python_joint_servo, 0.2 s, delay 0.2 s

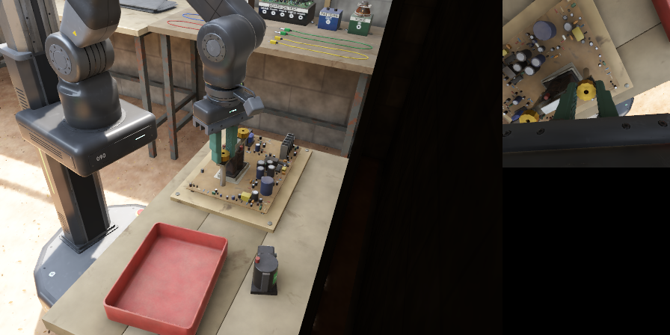R joints -6 34 91 0 56 -163, 530 -16 946, 0 0 -100, -20 -98 0, 25. Torso joints 448. Camera 922 -502 1375, -44 67 -59, 81 59 6
arm.servo_j([-0.105, 0.585, 1.584, -0.001, 0.974, -2.837])
arm.gripper.move(0.025)
torso.move(0.448)

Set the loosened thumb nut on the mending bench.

arm.servo_j([-0.104, 0.585, 1.581, -0.001, 0.977, -2.620])
arm.gripper.move(0.040)
